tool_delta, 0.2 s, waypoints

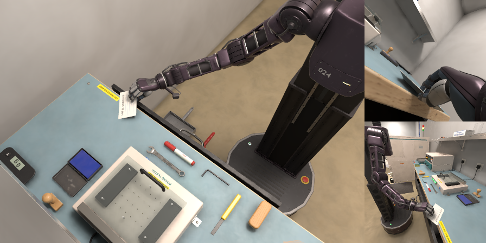R -215 949 643, -70 65 -30, -59 -76 -26, 1, tips 13 33 104, 18 47 105, 3 46 104, -11 44 102, -23 44 92. Camera 1867, -2 87 49, 100 2 0

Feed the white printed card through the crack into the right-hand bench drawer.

R505516471505504493499t499504499i499496499m500498499r501498500l500501500
